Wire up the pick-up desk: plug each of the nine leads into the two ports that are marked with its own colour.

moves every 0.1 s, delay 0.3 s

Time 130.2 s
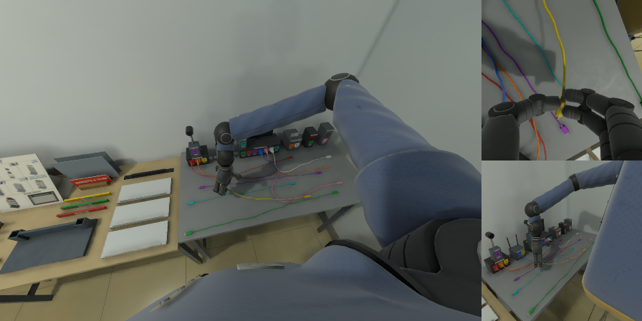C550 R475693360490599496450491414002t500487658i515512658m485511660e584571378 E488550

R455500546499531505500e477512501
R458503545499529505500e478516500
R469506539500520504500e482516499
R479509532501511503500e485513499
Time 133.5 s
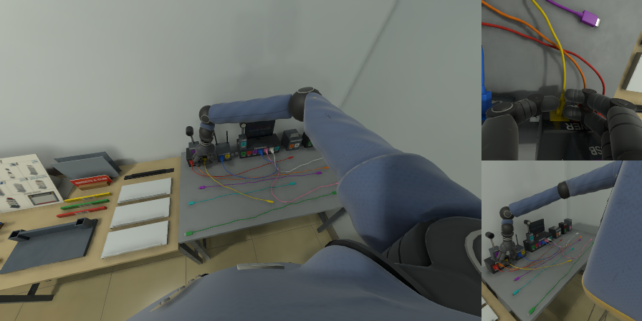C550 R441700407478598499408479466010t500483658i515515659m485515659e559583379 E488550

Rm500499500
Rt500501500
R500499499
hold
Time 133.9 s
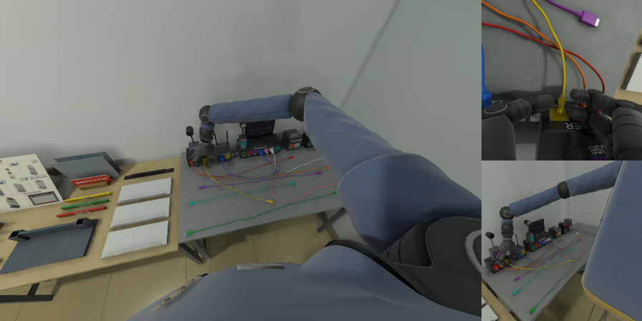C550 R441700407478598499408479466023t500477658i515522660m485522660e559583380 E488550

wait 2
R500495498
R500490495
R502483486501500497500
R503479475502499495500
R504479465503496493500
R504485461503491492500
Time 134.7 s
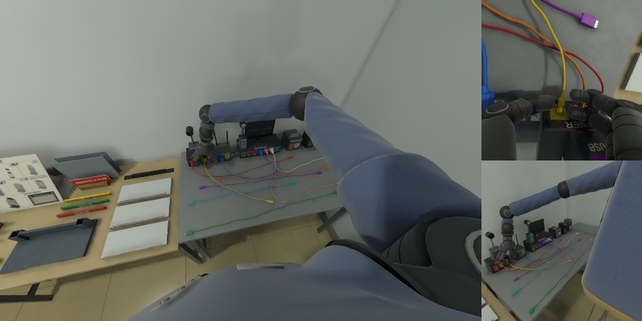C550 R442699406478598499408479467022t500477658i515522660m485521660e560582380 E488550

R502491465502481493500e484484503
R501496471501471495500
R500500474500466497500
R500504474500465497500
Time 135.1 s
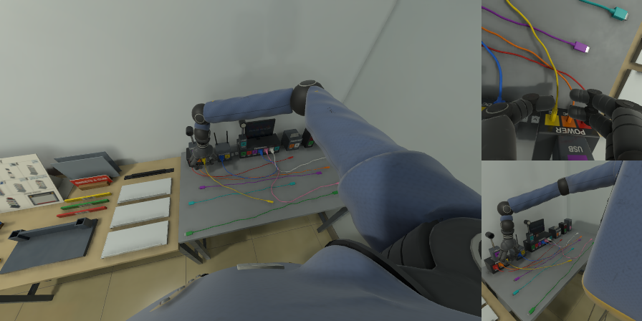C550 R444692394486599502409488460022t500477658i515522660m485521660e558577381 E488550

R500508475501466497500
R500510477502466498500e485495500
R499510479502466498500e485494500
R499510482502466498500e485494500
